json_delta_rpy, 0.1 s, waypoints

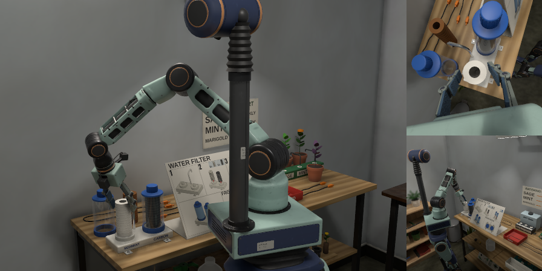R 415 382 158, 32 -30 -90, -67 -74 0, 76. Base. Camera -1157 584 777, 93 -30 -23, -31 -95 -1

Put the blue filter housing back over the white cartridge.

{"arm": {"position": {"x": 2.6, "y": 1.6, "z": 31.6}, "rotation": {"roll": -0.3, "pitch": 0.3, "yaw": 0.0}}, "base": {"forward": -0.4, "left": 0.0, "turn_left": 0.0}}
